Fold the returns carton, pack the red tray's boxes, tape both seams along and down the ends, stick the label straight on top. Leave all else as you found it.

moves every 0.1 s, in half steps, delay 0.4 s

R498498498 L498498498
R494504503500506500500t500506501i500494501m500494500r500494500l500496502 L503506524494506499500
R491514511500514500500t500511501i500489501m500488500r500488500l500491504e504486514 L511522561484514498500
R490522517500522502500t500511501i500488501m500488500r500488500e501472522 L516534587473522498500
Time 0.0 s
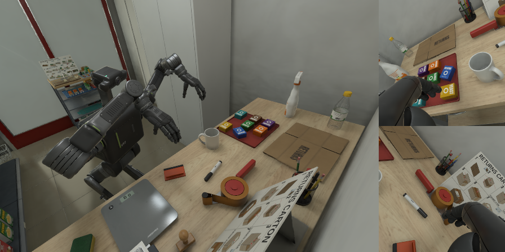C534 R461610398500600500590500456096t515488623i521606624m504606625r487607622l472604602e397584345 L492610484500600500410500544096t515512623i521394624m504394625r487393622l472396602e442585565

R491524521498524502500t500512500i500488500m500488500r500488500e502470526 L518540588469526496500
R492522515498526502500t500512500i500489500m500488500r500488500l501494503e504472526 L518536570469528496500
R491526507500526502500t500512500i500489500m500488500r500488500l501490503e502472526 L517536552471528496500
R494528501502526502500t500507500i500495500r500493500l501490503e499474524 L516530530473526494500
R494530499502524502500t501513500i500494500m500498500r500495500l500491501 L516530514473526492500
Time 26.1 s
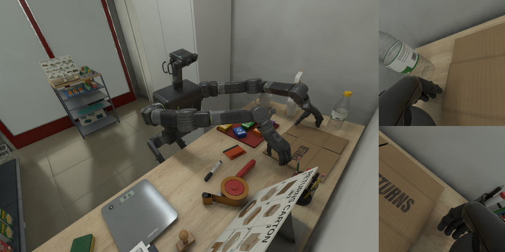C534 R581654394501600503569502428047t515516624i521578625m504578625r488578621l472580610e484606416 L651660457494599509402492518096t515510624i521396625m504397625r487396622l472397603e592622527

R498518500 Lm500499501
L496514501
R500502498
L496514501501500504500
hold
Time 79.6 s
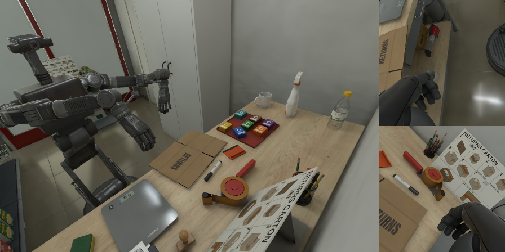C534 R439613392500600504583502444047t515516624i521578625m505577625r488578621l472580610e339571402 L442638514505594533516466593094t516527617i523420605m505416611r487421605l468432591e396607572

R496496503502502500500
R499498508506502497500
R502502516513504494500
R507504521519506491500
R510504527527510488500
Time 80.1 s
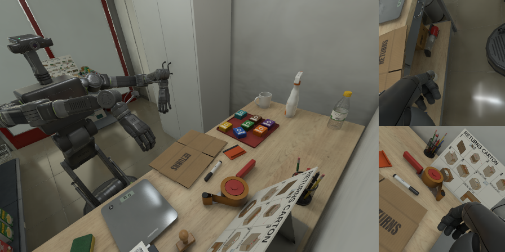C534 R440613392500600504583502444047t515516624i521578625m505577625r488578621l472580610e340571403 L442638514505594533516466593094t516527617i523420605m505416611r487421605l468432591e395607572

R513502537532512485500
R514498544540514484500e497508492
R515496550546516483500e495504491
R518490554554520482500
R518486558562522481500
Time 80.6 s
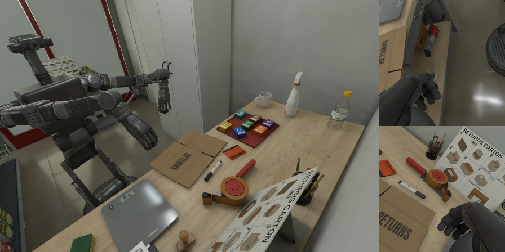C534 R443614399510597523579507439047t515516624i521578625m505577625r488578621l472580610e339573401 L442638514505594533516466593094t516527617i523420605m505416611r487421605l468432591e396607572

R520478558570526482500
R518470558576530483500e494516483 Le500502500
R518460556585532486500e491514481
R515450550591534489500e491514479
R514440542600536494500e491524481
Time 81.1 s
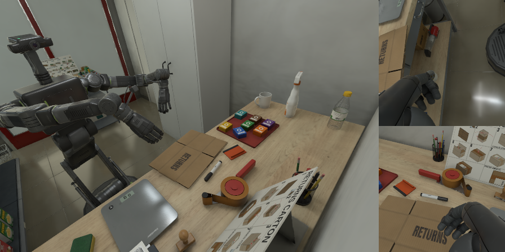C534 R449611414530572562570528434047t515516624i521578625m505577625r488578621l472580610e338576397 L442638514505594533516466593094t516527617i523420605m505416611r487421605l468432591e395606572

R512436531605536500500e489524481
R509430519613536502500e489524479 Le500498502
R506428501618536506500e485524476
R502424488625536511500
R498434472629534516500
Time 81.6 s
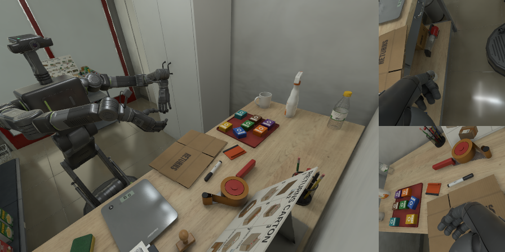C534 R455596426555509583555571455047t515516624i521578625m505577625r488578621l472580610e335580392 L442638514505594533516466593094t516527617i523420605m505416611r487421605l468432591e396607572

R494440458636530521500
R490448445639528523500
R487460437643524527500
R484474430647522528500
R480490428647518528500
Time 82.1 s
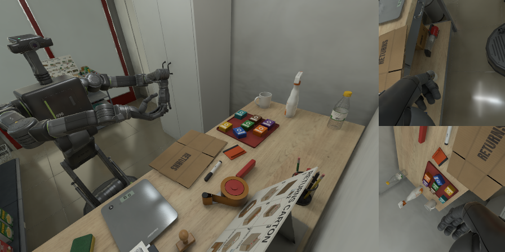C534 R457579420576452544542588522047t515516624i521578625m505577625r488578621l472580610e331586386 L442638514505594533516466593094t516527617i523420605m505416611r487421605l468432591e395606572

R476504427650516530500
R473516433651512529500
R469526438651512529500
R467534448651510527500e473532480
R462540457649510528500e473528480
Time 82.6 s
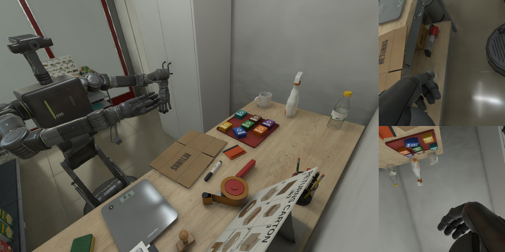C534 R454575401589465470538522590047t515516624i521578625m505577625r488578621l472580610e325593379 L442638514505594533516466593094t516527617i523420605m505416611r487421605l468432591e395606572

R459544465647510526500e471528480
R454546476643510527500e473528482
R454546486641512527500e469526482
R451544495637512527500e471524484
R448542501631514528500e470522484
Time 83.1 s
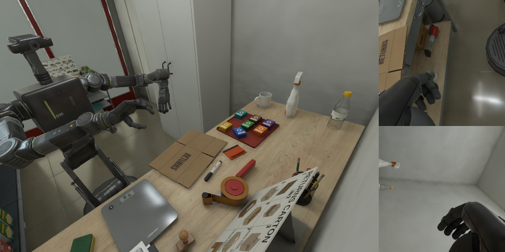C534 R446586389585537463552432552047t515516624i521578625m505577625r488578621l472580610e318599373 L442638514505594533516466593094t516527617i523420605m505416611r487421605l468432591e395606572

R445540508625516529500e470522484
R443536512619518530500e470520484
R442532516612518533500e472518486
R442528520606518534500e472514488
R440526520598518535500e470514488
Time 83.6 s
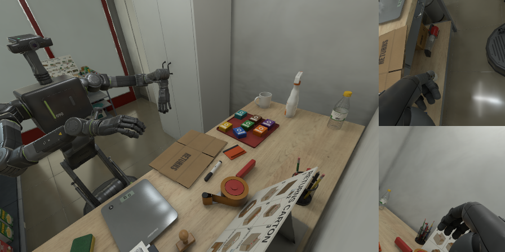C534 R435598390571567519569438463047t515516624i521578625m505577625r488578621l472580610e310606369 L442638514505594533516466593094t516527617i523420605m505416611r487421605l468432591e395606572

R441526522592518536500e472514490
R441522522582518537500e474512489
R443518524576518536500e477510491
R443518524567516535500e477510491
R444516522559514534500e479510493
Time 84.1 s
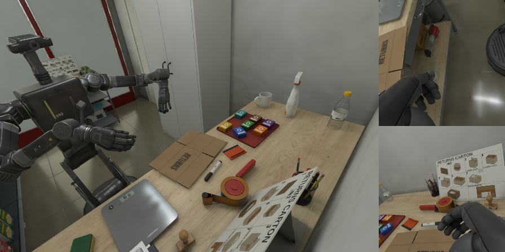C534 R421606396561549562567509426047t515516624i521578625m505577625r488578621l472580610e303610366 L442638514505594533516466593094t516527617i523420605m505416611r487421605l468432591e395606572

R446514520551512533500e481508495
R450510519547512532500e483506496
R454510518540512529500
R458508516534510528500
R462508515528506524500
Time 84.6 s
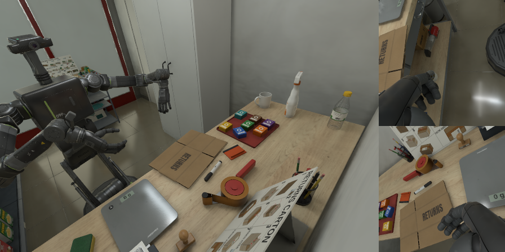C534 R408609402560528575547564439047t515516624i521578625m505577625r488578621l472580610e297613364 L442638514505594533516466593094t516527617i523420605m505416611r487421605l468432591e396606572

R467506513523506519500
R473504510518504516500
R479500507514504512500
R484500502
R490500501503500504500
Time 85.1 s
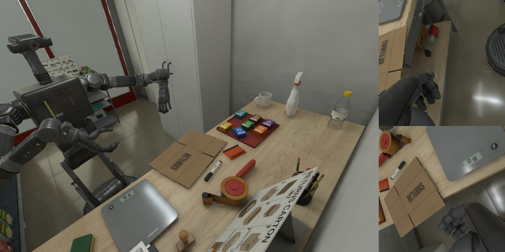C534 R399612406561520577526586457047t515516624i521578625m505577625r488578621l472580610e294614363 L442638514505594533516466593094t516527617i523420605m505416611r487421605l468432591e395606572

hold
hold
Ll499500500
Lt507495503i500497503m500499501
Lt538469505i501480508m500489506r500496503l499499501
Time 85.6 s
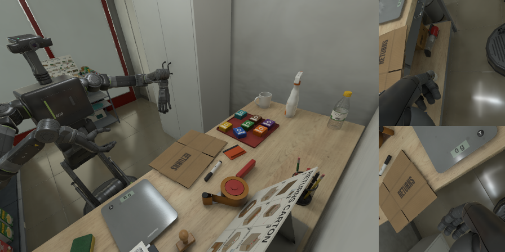C534 R396612407561519577520590462047t515516624i521578625m505577625r488578621l472580610e293614363 L442638514505594533516466593094t516527617i523420605m505416611r487421605l468432591e395606572

Lt560435492i502461507m500466509r499477509l499491505
Lt552406470i503448493m499446499r497455505l495474508
Lt508401455i503459485m499446485r496448495l491459501
Lt478429463m499471487r497461486l494460492
Li501492493m500488491l498475488
Lt490490495i500497497m500495495r499491491l501489492
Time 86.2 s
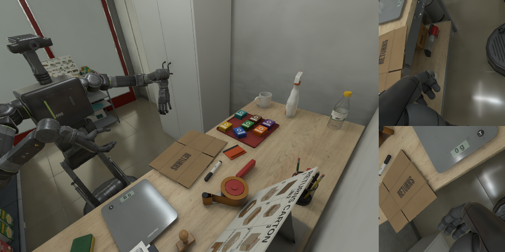C534 R396612407561519577520590462047t515516624i521578625m505577625r488578621l472580610e293614363 L442638514505594533516466593072t577468611i525380612m505381621r486397615l466421597e395606572

Lt495497499l501495495
Rt506503501i500505500m499502501 Lm500497497l500496497
Rt532519497i502524498m499512502r500506501l500501499 Lt497498499r500499499
Rt550541484i504545489m500536501r498526500l498507498 Lt499499499
Rt546560467i505551479m500563485r496547491l492526490 Ll500500499
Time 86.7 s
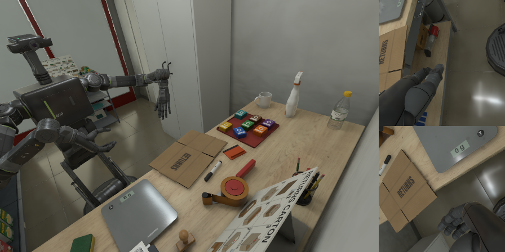C534 R396612407561519577520590462047t515516624i521578625m505577625r488578621l472580610e293614363 L442638514505594533516466593031t559398575i527357597m504348603r482356599l460379587e395606572

Rt516566456i503535480m501556479r496551483l490532485 Ll500499498
Rt490552463i502518486m501532482r497534483l491531481 Lt499500500
Rt484530478i501507493m500511491r499515489l496515488 Lt499500500l500499498
Rt493509493i501507492m500507493r499508492l498508493
Rt495502500m500506494r499508492l499505495
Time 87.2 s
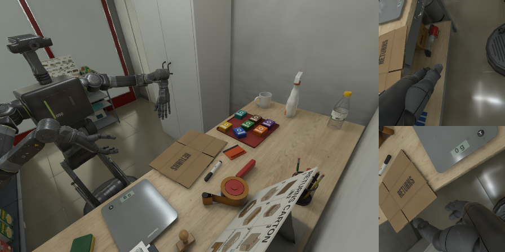C534 R396612407561519577520590462046t573575595i526633608m504638616r484623615l465603601e293614363 L442638514505594533516466593030t556396574i527357597m504346602r482355597l460378586e395606572

Rt497501501 B502502499
Ri500501499r500503497l500502497 Ll499498498 B508509495
R500498500l500502497 B517519490
Rl500501498 Ll499498497 B526529485
Rt501500500l499501498 Ll500498497 B534536481
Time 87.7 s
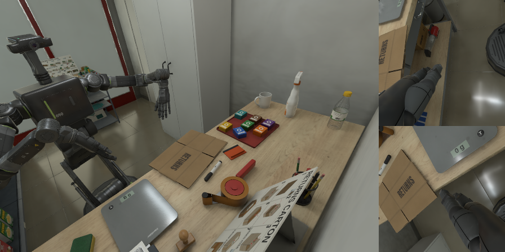C534 R396612407561519577520590462030t556603575i527643597m504653602r482645598l460623586e293614363 L442638513505594533516466593030t555396574i527357597m504346602r482355597l461379588e396606572

Ll500499499 B540543477
Ll500501500 B544547474
Rt497501500 Ll500501501 B546549473
Rl500502497 B547549473
B546548474
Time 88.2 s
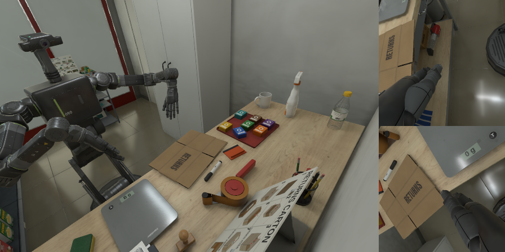C534 R411612405565519573518590461030t557603575i527643597m504653602r482645597l460621588e307614367 L463638509507594533521466592030t555396574i527357597m504346602r482355597l460376584e421606569

Rt500500499 B542545476
Rt502500500 B537540479
B530532483
B522524487
B513515492
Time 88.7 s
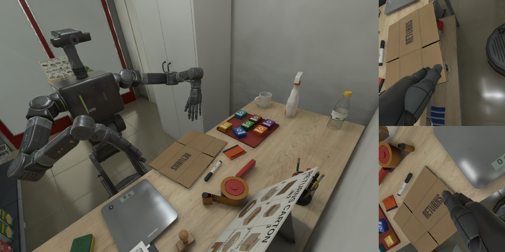C534 R438612399572519567514590459029t554604574i527643597m504653602r482645597l461621588e329614371 L499638498510594532529466589030t555396574i527357597m504346602r482355597l460377585e462606562

hold
hold
hold
hold
hold
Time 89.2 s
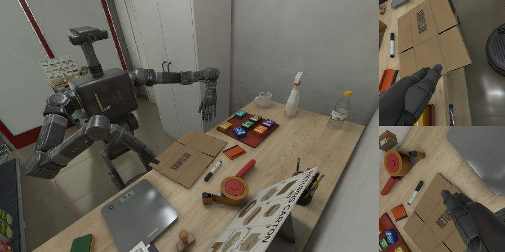C534 R449612396574519564512590459029t556604574i527643597m504653602r482645597l461621588e338614372 L514638492511594532533466588030t555396574i527357597m504346602r482355597l460377585e480606559

hold
hold
hold
hold
hold
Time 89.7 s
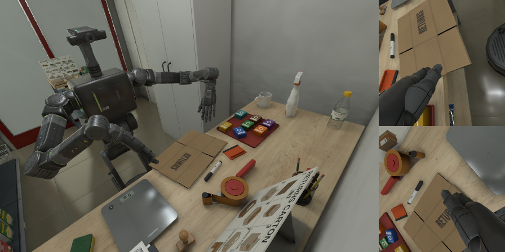C534 R449612397574519564512590459029t556604574i527643597m504653602r482645597l461621588e339614372 L514638492511594532533466588030t555396574i527357597m504346602r482355597l460377585e479606558

hold
R500530500 L502522500
R502564502 L504546499
R502590502 L504564499
R502586500 L504562499500500498500
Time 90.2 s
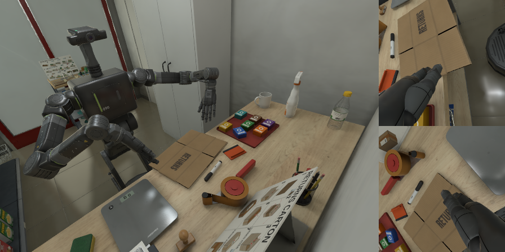C534 R449612396574519564512590459029t556604574i527643597m504653602r482645597l461621588e339614372 L514638492511594532533466588030t555396574i527357597m504346602r482355597l460377585e479606558

R502586500 L506562499
R502582502 L504558499
R503562504 L502548500
R503538506 L495532497
R508514513 L490516489
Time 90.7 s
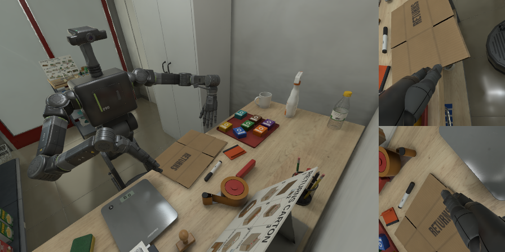C534 R450630396574519564512590459029t556604574i527643597m504653602r482645597l461621588e336623376 L516652492511594532533466588030t555396574i527357597m504346602r482355597l460377585e478610559

R510506517 L483508482
R500500502 L476502473
R484496484502502498500r500500499 L471500468m500500499
R479490477513500490500 L474500473m501499499
R484484484526500480500r500499501 L486500484502502500500m502498498
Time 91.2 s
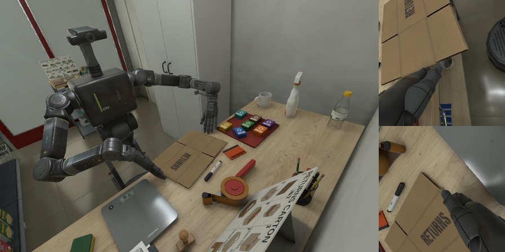C534 R452640399574519564512590459029t556604574i527643597m504653602r482645597l461621588e337628379 L515660491512594532532466588030t555396574i527357597m504346602r482355597l460377585e477613558

R493480495533500473500r500499501e474526514
R500476502535500473500 Lm503497497
R505472509533498473500m499497504r499497503 Lm504495494
R510472515531498476500r499494508 Lm504494492
R511480519524498481500r498492511 L494504499m505492490
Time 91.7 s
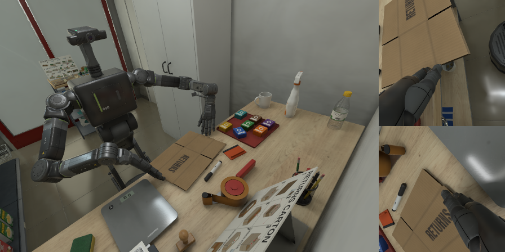C534 R449637395576505565520593469031t556604574i527643597m505657597r483648593l461621588e331630380 L512659486512594531532467589028t555396574i527357597m502350606r482355597l460377585e477614556

Rm497493509r498490513 Lm506489487
Rm496491512r497489514 Lm507488488
Rm496491512r496489514 Lm508487486
R509494519m496490513r496488515 Lm508485485
R513486524507496495500m496488514r496487515 Lm509486484
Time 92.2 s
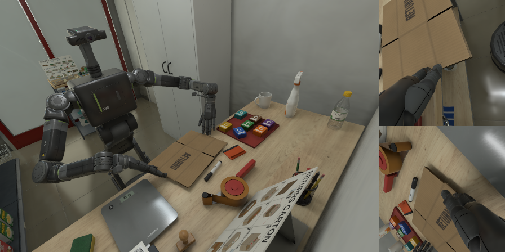C534 R449633394576487563531593482033t556604574i527643597m506660593r484652588l461621588e329634382 L512659487512594531531467589025t555396574i527357597m501356610r482355597l460377585e477614557

R521468535500496500500m496486515r496489513 Lm509485483
R528448545493494507500m496485516r496488514 Lm510485483
R529432548486494514500r496487514 Lm510484481
R531426550482496517500m495487514r496486514 Lm511484481
R536426554478496517500m496488512r496487512 Lm511484480
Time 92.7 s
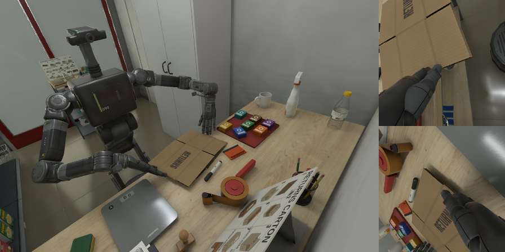C534 R449631394577491563528593478031t556604574i527643597m506657598r484649593l461621588e330632380 L512659487512594531530467589026t555396574i527357597m502355610r482355597l460377585e477614557

R543432561478498519500r497490509 Lm511485479
R550436568478498519500m498491508r498492507
R555444577480498519500m498494506r499493506 L488500488m509486478
R560456585480498517500m499496503r500496503 L484498484m506487480
R560468583482498517500m499499501r500498501e606434538 L479500479496504503500m505489482
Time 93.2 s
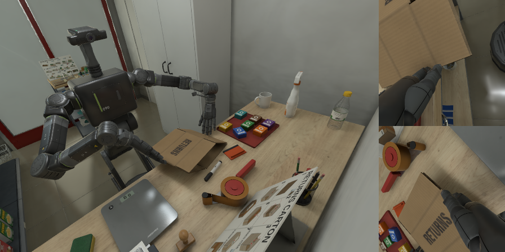C534 R457615405575522562510589456026t556604574i527643597m503646609r481638605l461621588e345616374 L512660487512594532531466589029t555396574i527356596m506349604r482355597l460377585e477614557

R557484577484498514500m499501499r500501499e593448544 L474506473487504506500
R547496564491500509500m498503497r500502498e568466539 L472514470477504509500m504493488
R538506553498500500500m498503496r500502498 L469522466471504510500m503496493
R528512543505500495500m499504496r500503497 L467526464467502511500m502498497
R523520535511500492500m499503497r500504497 L467528464465500513500m495498498
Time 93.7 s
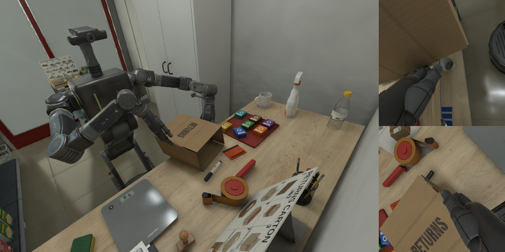C534 R469607420570543558499581441025t556604574i527643597m504644612r481635607l461621587e370599380 L510661484511595530532468589033t555396574i527356597m511340592r482355597l460377585e477616556

R516524526516500488500m500503497r501504496 L472526470465500513500m499499499
R511530521520500485500m500504496r501504496 L478524475467500511500m498499498
R508530515520500483500m500504495r501505495 L483520480473500508500m497501501
R508530511518500485500m500504495r500504495 L488512486483500506500m497502502
R492518499512500484500m500503496r499504495 L493506493489500506500m496501502
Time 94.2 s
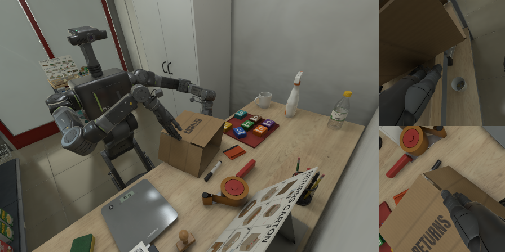C534 R477610430570540559500583444028t556604574i527643597m503650606r482641602l460621587e377601386 L503668475502600506535494594034t555396574i527356597m510338590r482355598l460377585e473621559

R469500478504498483500m500502498 L498498498m496500499
R448492461498494482500 L497498505497496508500m496497495
R436484446493494481500m499500501e421514456 L491494507501490520500
R430492443492494483500m500498502r499500500 L485492510500484530500
R430504443492494483500r499499501 L481492511499480536500
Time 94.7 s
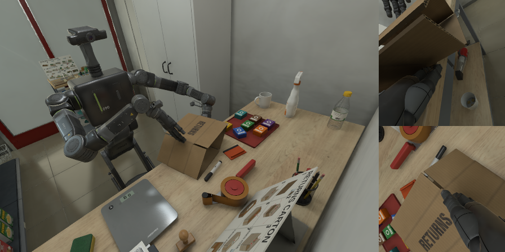C534 R476615431574525562511587452030t556604574i527643597m505655600r483647595l460622587e372611385 L500671472497600492534509593030t555396574i527356597m505345601r482355598l460377585e469625560

R432518447492494483500m500500499r500498503 L479494509499480536500m501501502
R437526450490494483500m500500501 L481494507501480538500m502503504
R439534454490494483500 L480492505501482538500m502503505
R444538457490494483500 L480488503501480538500m501502503
R453538468490496483500m500499501e421524497 L478484501499480536500
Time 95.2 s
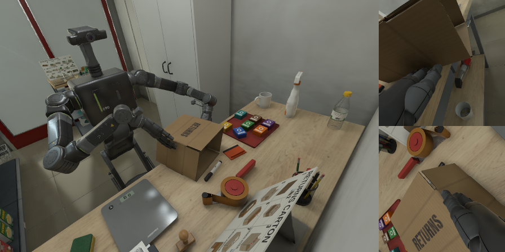C534 R461614418574519564525581448030t556604574i527643597m504654601r482646595l460622587e351616376 L497670474475596489520516597032t555396574i527356597m503343597r482355598l460377585e468626561

R465534483490496483500e438520503 L480480499499480536500
R477530497490494483500e454522506 L480480499499480536500
R485528508490494483500m500499500l500502498e467524511 L479478497501480538500
R489524512490496483500 L479476495501480538500
R489522512492496483500m500502497 L481470491499482536500
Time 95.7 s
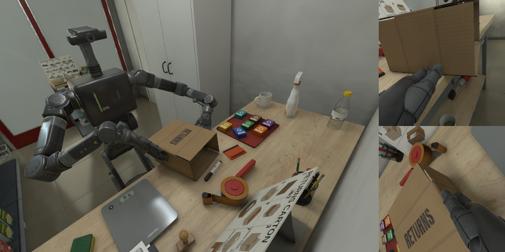C534 R449623410574515566538572442029t556604574i527643597m504652604r482645597l460622587e332622375 L491667474449584483498519598030t555396574i527356597m504346602r482355598l460377585e466627563

R489518510492494483500m500504495l499501498 L479468491499482536500
R487516508490494483500m500505494 L480464489499480536500
R486512504490496483500m500504494l499500500 L480462487501480538500
R486512504490496483500l500499501 L480462487501480536500e492494515
R486512502490494483500m500501499 L480462485499480536500e490494517
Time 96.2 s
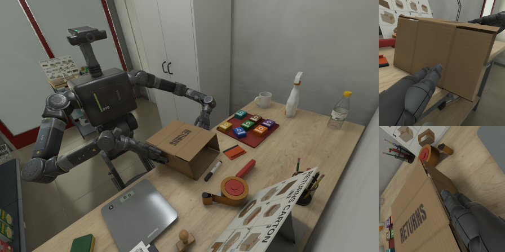C534 R447629412572510568550561438028t556604574i527643597m504650606r482645597l460624585e325627378 L486660473429565473477515596030t555396574i527356597m504346602r482355598l460377585e464628565

R486512502490494483500 L480464485499480536500
R486514502492496483500m500502498 L481464482499480538500
R486512502492496483500m500503496 L483464482499480538500
R488514500490496483500m500503496 L483466482499480538500
R488514500490494483500 L485466482499480538500
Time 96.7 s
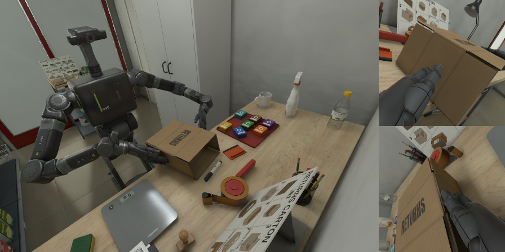C534 R444632413570507571561546435029t556604574i527643597m504652604r482645597l460623585e319630380 L481650469418539459457504590030t555396574i527356597m504346602r482355598l460377585e462627569

R488516500490494483500 L488470484501482536500
R488516500490494483500 L490472485501482536500
R492512499492496487500 L495478491500484530500
hold
R498500498 L498496498
